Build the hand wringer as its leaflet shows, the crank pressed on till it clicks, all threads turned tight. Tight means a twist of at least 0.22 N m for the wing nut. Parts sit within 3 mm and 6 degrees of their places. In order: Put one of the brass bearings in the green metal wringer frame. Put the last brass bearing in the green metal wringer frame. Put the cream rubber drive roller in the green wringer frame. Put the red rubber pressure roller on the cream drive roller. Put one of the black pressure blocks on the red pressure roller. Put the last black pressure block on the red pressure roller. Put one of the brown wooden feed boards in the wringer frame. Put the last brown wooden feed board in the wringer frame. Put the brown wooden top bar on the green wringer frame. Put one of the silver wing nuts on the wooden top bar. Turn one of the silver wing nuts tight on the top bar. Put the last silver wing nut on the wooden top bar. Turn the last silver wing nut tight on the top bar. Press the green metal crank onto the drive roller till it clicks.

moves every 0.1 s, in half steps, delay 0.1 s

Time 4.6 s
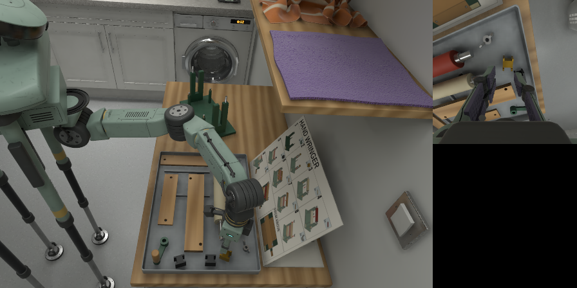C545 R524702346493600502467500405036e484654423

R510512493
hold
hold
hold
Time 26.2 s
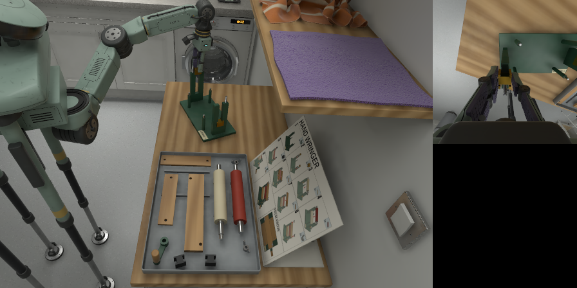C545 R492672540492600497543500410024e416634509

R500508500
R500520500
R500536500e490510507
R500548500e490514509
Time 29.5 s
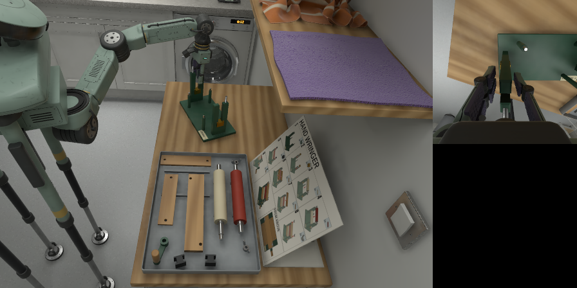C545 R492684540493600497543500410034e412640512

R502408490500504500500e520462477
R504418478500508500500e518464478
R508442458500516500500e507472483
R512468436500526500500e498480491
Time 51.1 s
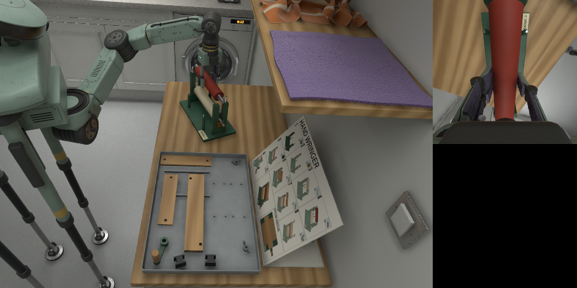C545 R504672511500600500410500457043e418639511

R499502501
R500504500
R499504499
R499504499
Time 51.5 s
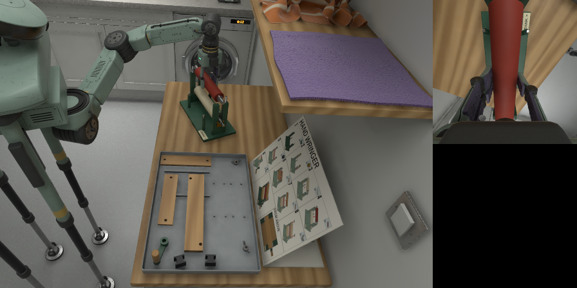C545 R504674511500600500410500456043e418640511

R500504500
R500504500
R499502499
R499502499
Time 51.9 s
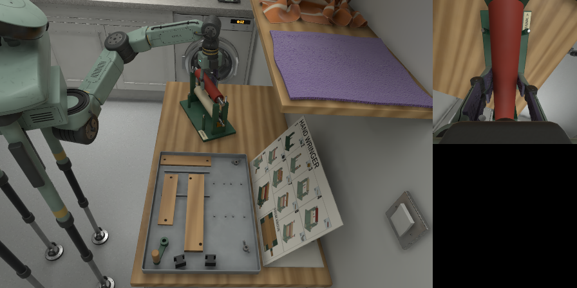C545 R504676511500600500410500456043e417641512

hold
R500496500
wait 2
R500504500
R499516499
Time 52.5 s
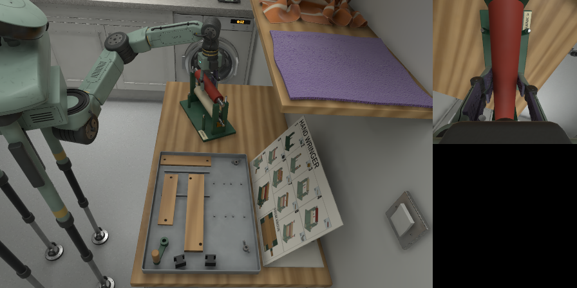C545 R504677511500600500410500456043e417641512

R500528500e494512505
R500532500e494512505
R500524500e494512505
R500516500e496510504
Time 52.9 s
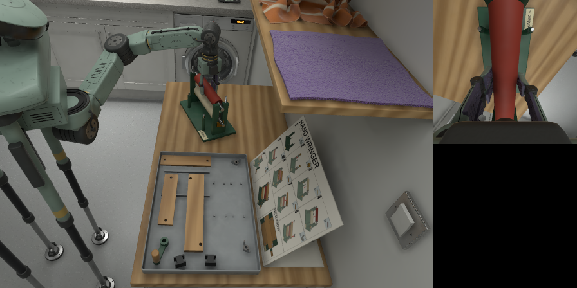C545 R504683511500600500410500456043e416644513

R500510500e496504501
R500508500
R500502500
hold
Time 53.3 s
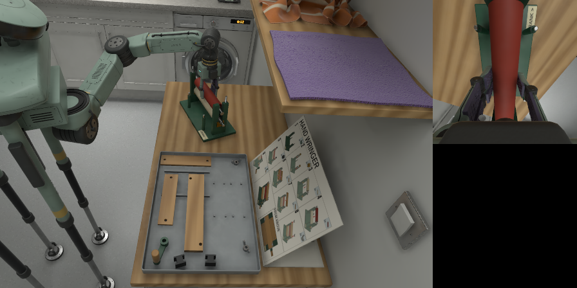C545 R504687511500600500410500456043e416646514

hold
R500502500499500499511
hold
hold
hold
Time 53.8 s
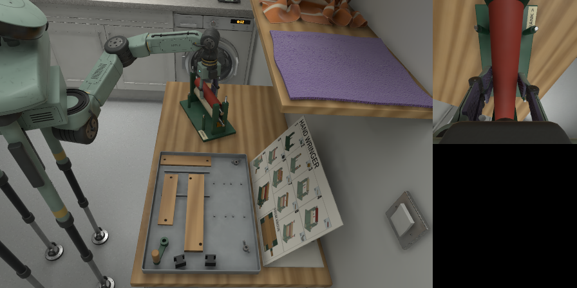C545 R504687511501600500410501456050e416646514

hold
hold
R499486499
R500468497
R500446492
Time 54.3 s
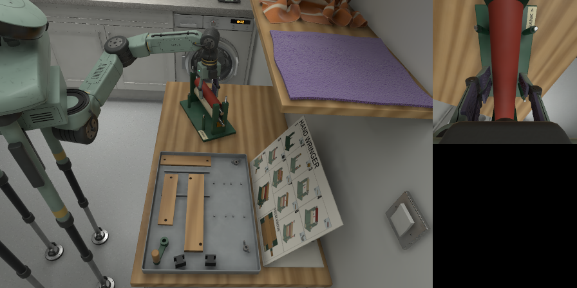C545 R504686511501600499410500456054e416646514

R500436482501496501475e511462485
R502442458500492500500e509460484
R504458432499488501500e512468484
R505470404499482501500e517472483
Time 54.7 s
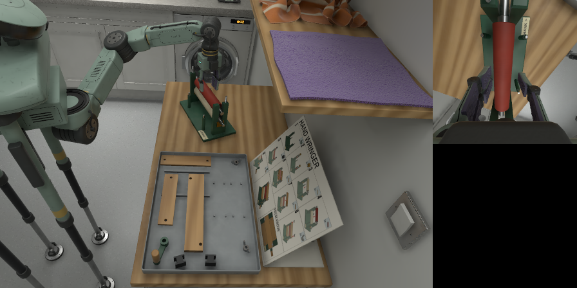C545 R504673504501600500412501452043e418637510

R505480383500478500500e521472481
R506488374500476500500e525472480
R506494371499476501500e533472476
R506504374499476501500e537478475
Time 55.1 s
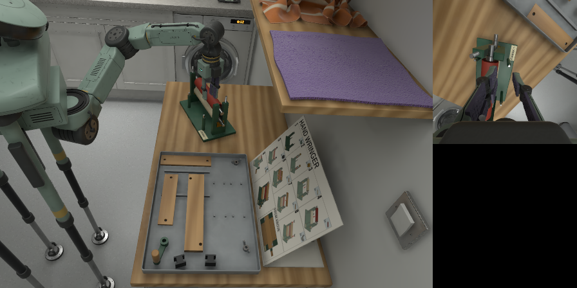C545 R506669479501600500421501438029e423631505

R506512374499476501500e551504479
R506522377499476501500e558512478
R506530377497478500500e560508474
R506532377499478499500e565516471
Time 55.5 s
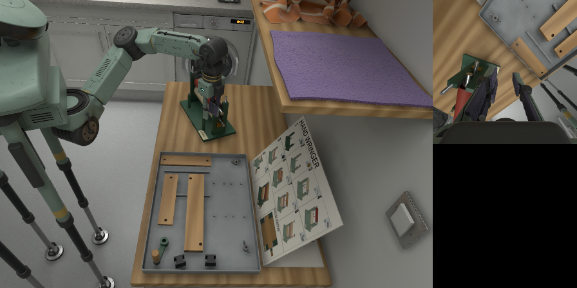C545 R507672455500600500432500427029e432631501

R506534377500476500500e570514461
R507534379499476501500e572514454
R506534377499476501500e577520448
R505532380499478499500
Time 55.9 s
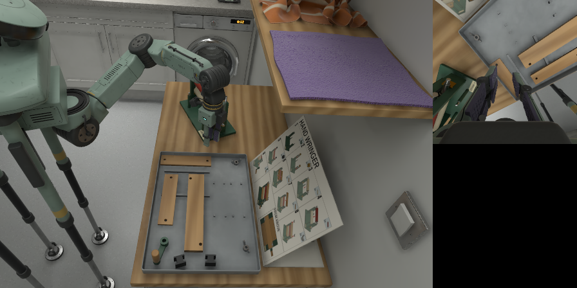C545 R508680425500600500448500415029e452635490

R506534377499478499500
R505532380499476499500e569520427
R506532377497476500500e570528419
R506534377497478500500e560518411
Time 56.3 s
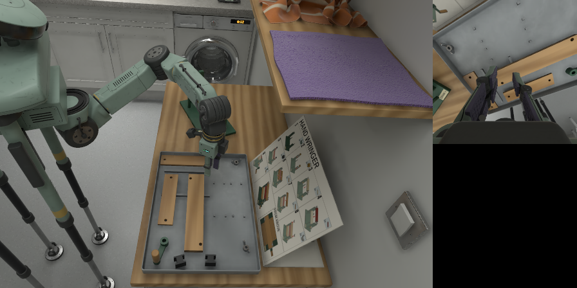C545 R509686401500600501462501408029e463636478

R507534379500476500500e551508407
R507532381499476499500e544506402
R507534379499478499500e537510400
R505534380499478499500e531514394
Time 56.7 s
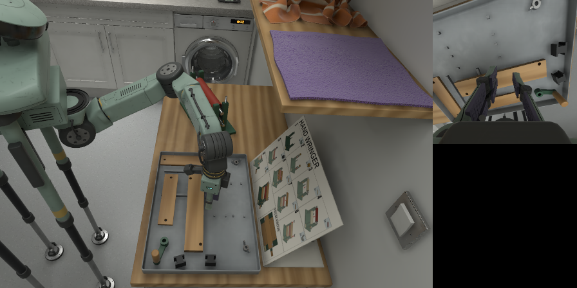C545 R510695371499600500481500402029e477640451

R507532381499478499500e523516396
R506534393499480499500e517518402
R505534410499482499500e510520416
R505528439499488499500e505518445
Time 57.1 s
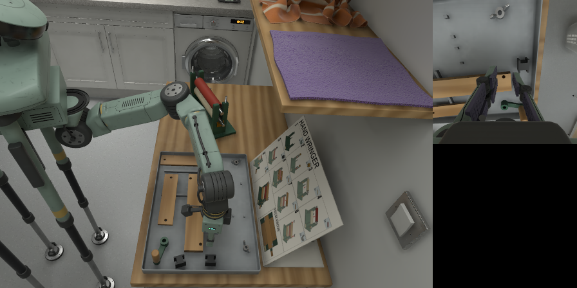C545 R511702346499600501496501400029e481644428

R505520469499494499500e503514473
R505510488e500504492
Re500500500
hold
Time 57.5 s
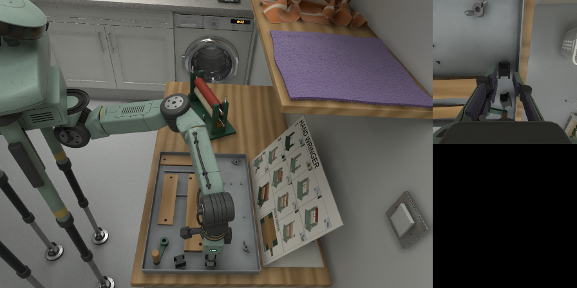C545 R512706339500600500501500400029e482646424

hold
hold
R501506501
R501514501
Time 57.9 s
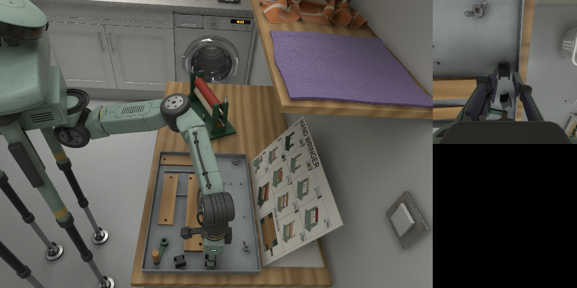C545 R512706339500600500501500400029e482646424

R500524503
R500528500
R500524500
R500514500
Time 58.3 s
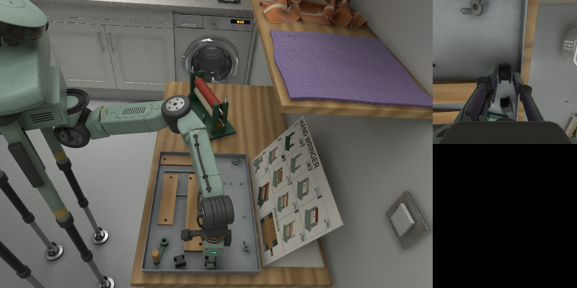C545 R512710340500600500501500400029e483648425

R500506500
R500502500
R500500500500500500471
hold
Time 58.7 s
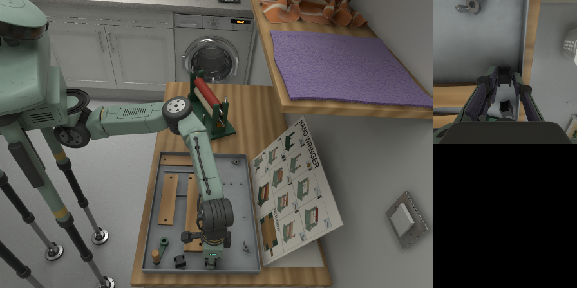C545 R512712340500600500501500400029e483649425

R500500500
hold
hold
hold
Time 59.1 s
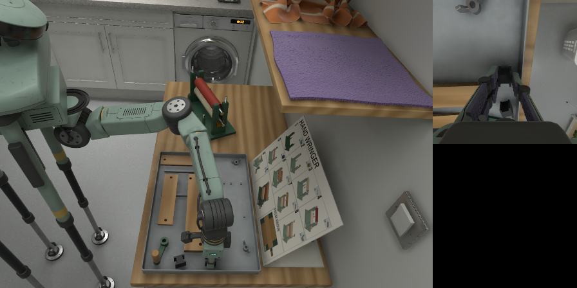C545 R512712340500600500501500400024e483649425

hold
hold
hold
hold
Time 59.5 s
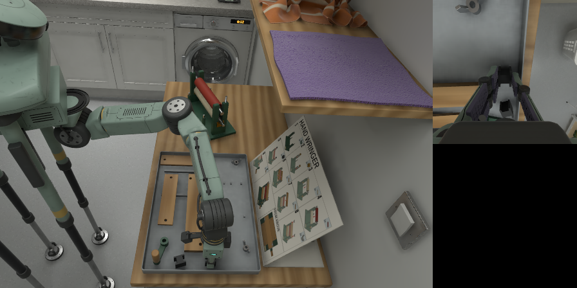C545 R512712340500600500501500400024e483649425

R501488501
R500472506500498500500
R501454516e492472515
R501446531500498500500e491466526
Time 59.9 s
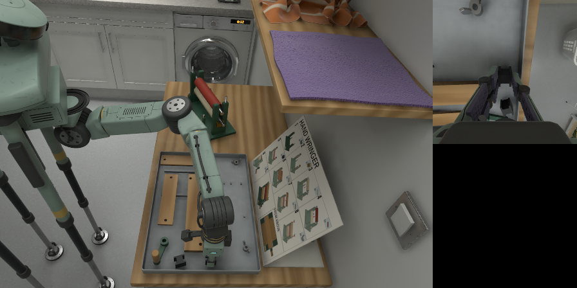C545 R512708341500600500501500400024e482646426

R502446560500494500500e490468555
R504454588500492500500e487470581
R504460606499490501500e480474595
R505462616500490503500e480492601
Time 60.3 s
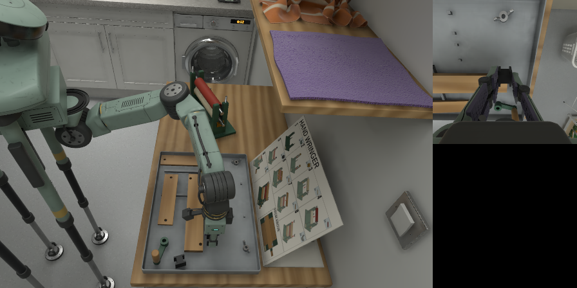C545 R513699353501600500505500400024e480641437

R505462619501490501500e479508599
R505462619501490501500e470502596
R504462622501490501500e461492591
R506464618501490501500e457488581
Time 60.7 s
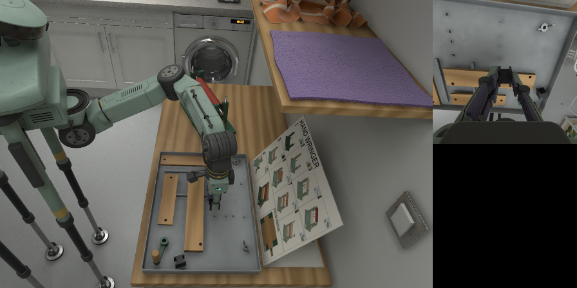C545 R514689382501600499514499401024e472639465

R505464619501488501500e452488578
R505462619501488501500e448488574
R505462619501490501500e448492568
R506462621501490501500e447494564
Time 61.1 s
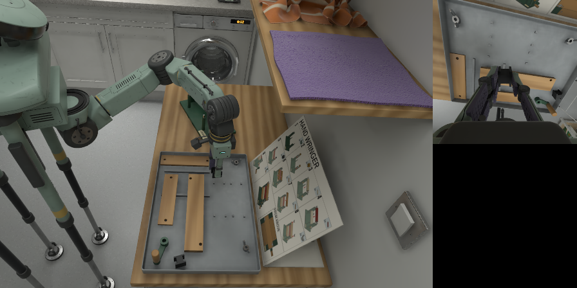C545 R514682404500600499521499402024e464637478

R506464618501490501500e449494554
R506462618503490500500e448492547
R505462619501490499500e447488542
R505464616500490500500e447480534
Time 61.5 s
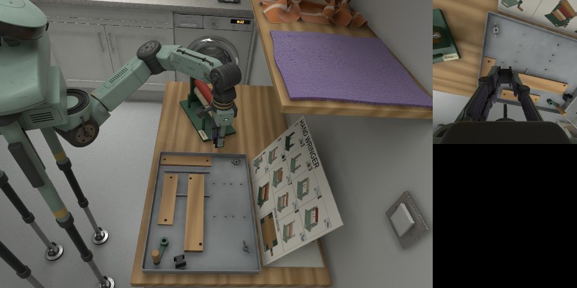C545 R515673431500600499529499404024e452636491

R505462619501488501500e452482527
R503462618503488500500e459490523
R505464616501490499500e466492519
R505466614500490500500e472492514
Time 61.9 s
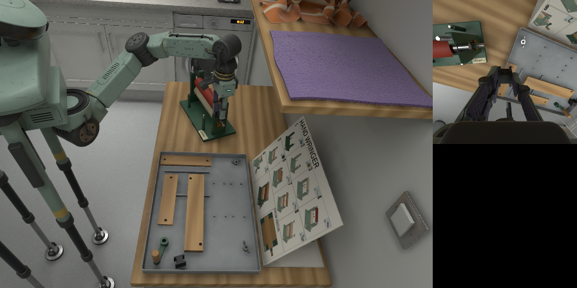C545 R516665457500600499537499407024e441633497

R504476598501492501500
R504492580503492500500
R503514551
R501528528
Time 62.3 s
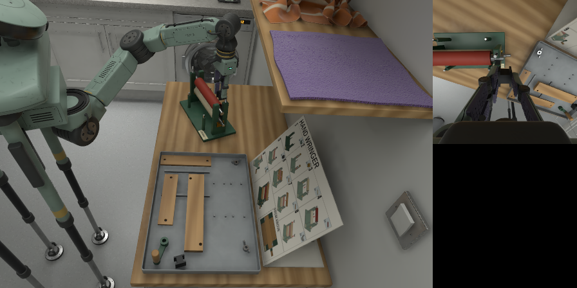C545 R517660479500600499543499410024e436633500

R502532511
R501528504500498500500
R500516500
hold
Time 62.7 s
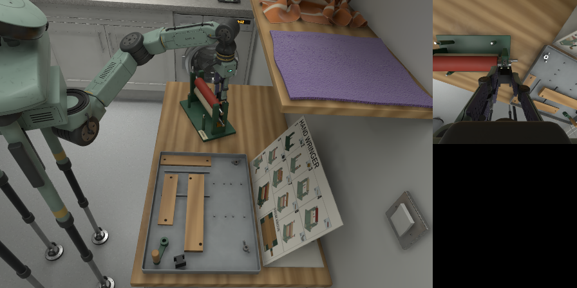C545 R517666483500600500544500410024e435637503

R500500500
R500500500
hold
R500502500e497494500
R500506500
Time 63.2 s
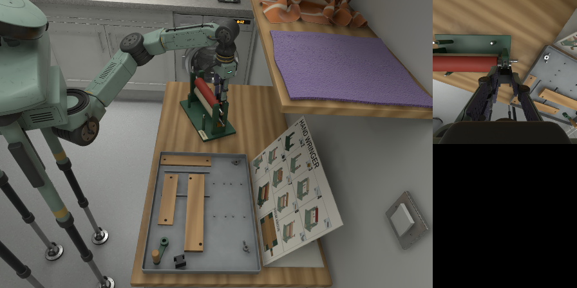C545 R517667483500600500544500410024e435636503

R500510500
R501512501499502501500
R500510500
R500510500
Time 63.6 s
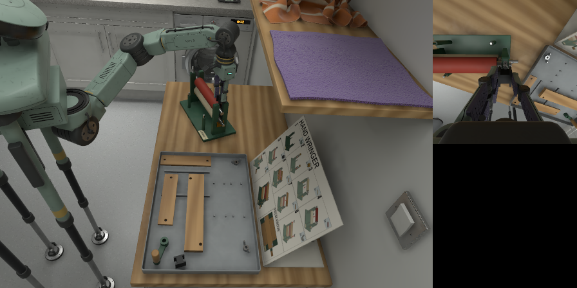C545 R517669483499600499543499410024e435637503

R500510500
R500512500
R500512500
R500510500
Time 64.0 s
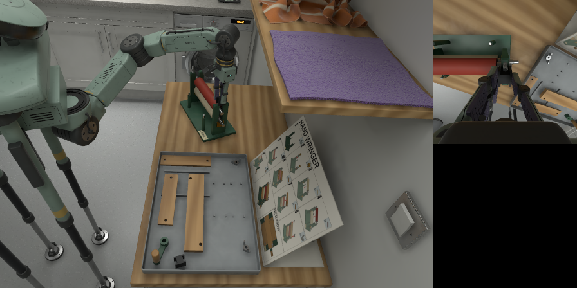C545 R517671483499600499543499410024e435638504

R500510500
R500510500
R500510500
R500510500
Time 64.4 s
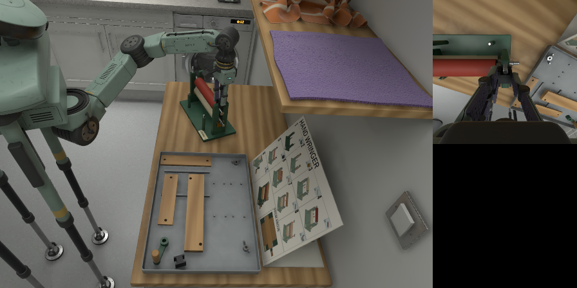C545 R517674483499600499543499410024e434640505

R500512500
R500512500
R501510499
R500510497
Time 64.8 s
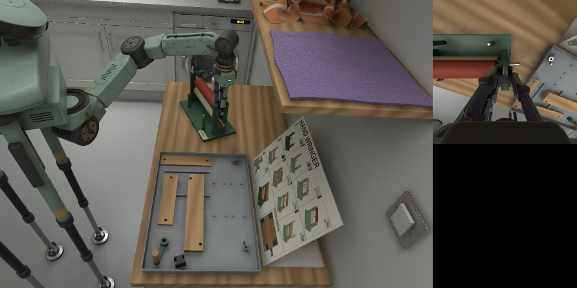C545 R517676483499600499543499410024e434641505

R499510499
R500508500
hold
hold
R500500500
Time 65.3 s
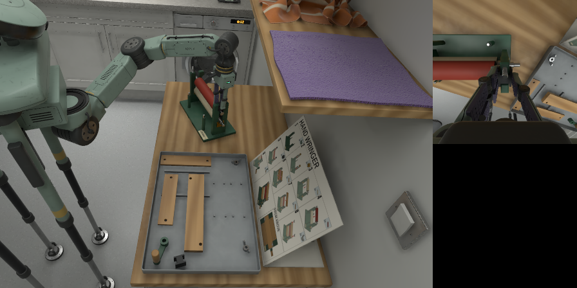C545 R517677483499600499543499410024e434642506

hold
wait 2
R500500500500500500511
hold
hold
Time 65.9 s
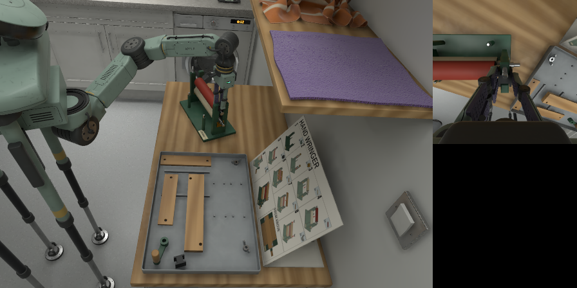C545 R517677483499600499543499410027e434642505

hold
hold
hold
R500486500
R499470499
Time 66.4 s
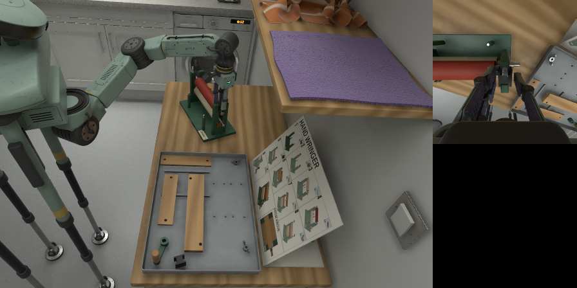C545 R517676483499600499543499410035e434642505

R499446493
R499432487500500500494
R496444471e507466481
R490468450
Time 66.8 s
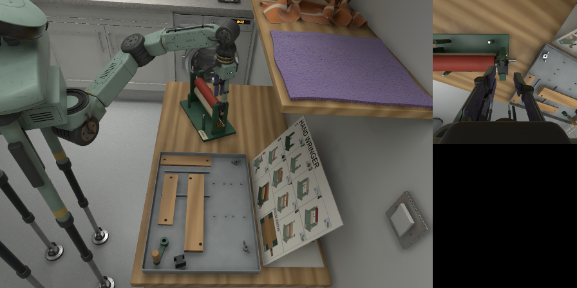C545 R517665481500600499543499410032e436638503

R486498418501502501500
R481520391501504501500e512498492
R478532380500504500500e518500490
R477536375e524500484
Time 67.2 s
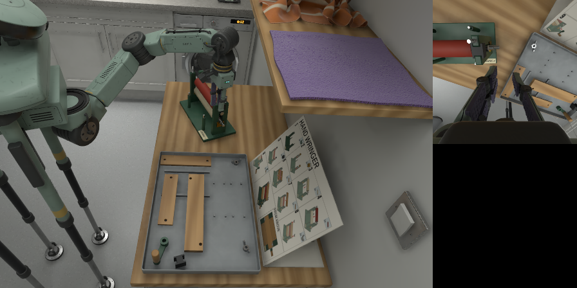C545 R514666461499600500542500409029e438634500

R477538373499502501500e532502479
R477538373499504501500e540500473
R477538373e544498466
R477538373499502499500e548496457
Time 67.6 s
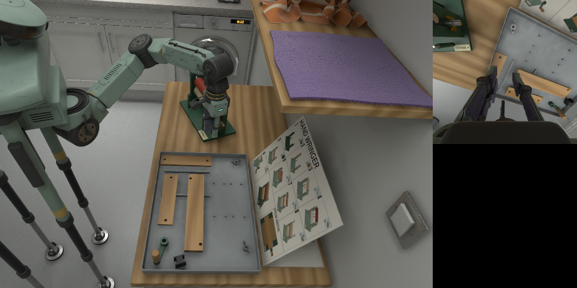C545 R509674434499600500539501408029e445634495

R476538371499504499500e552498451
R477538373e560504441
R477538373499504501500e572528436
R476540371e572530428
